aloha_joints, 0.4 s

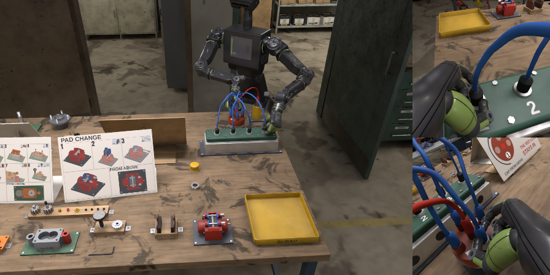R joints 64 -5 -89 81 5 -72 144, 526 210 112, 39 68 -63, 87 -49 1, 4, tips 22 33 105, 20 59 108, 6 45 63, -11 43 56, -22 41 51. L joints 51 60 -53 74 59 -38 64, 629 435 102, 36 -43 -83, -79 -62 -2, 4, tips 21 -34 104, 19 -61 108, 6 -45 61, -10 -43 56, -22 -42 51. Torso joints 466. Base. Camera 2115 1031 1106, -70 -46 -55, -54 84 0
[0.885, 1.054, -0.922, 1.295, 1.035, -0.671, 1.122, 0.04, 0.021, -0.034, 0.104, 0.019, -0.061, 0.108, 0.006, -0.045, 0.061, -0.010, -0.043, 0.056, -0.022, -0.042, 0.051, 1.109, -0.094, -1.556, 1.414, 0.080, -1.260, 2.519, 0.04, 0.022, 0.033, 0.105, 0.020, 0.059, 0.108, 0.006, 0.045, 0.063, -0.011, 0.043, 0.056, -0.022, 0.041, 0.051, 0.466, 0.000, 0.000, 0.000]

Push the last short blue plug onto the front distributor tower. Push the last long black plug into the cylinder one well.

[0.900, 1.059, -0.919, 1.302, 1.050, -0.713, 1.113, 0.00, 0.019, -0.044, 0.100, 0.020, -0.046, 0.100, 0.006, -0.045, 0.062, -0.011, -0.043, 0.056, -0.021, -0.041, 0.051, 1.091, -0.094, -1.570, 1.396, 0.081, -1.248, 2.526, 0.00, 0.019, 0.046, 0.099, 0.021, 0.042, 0.099, 0.006, 0.045, 0.063, -0.011, 0.043, 0.056, -0.021, 0.041, 0.052, 0.465, 0.000, 0.000, 0.000]
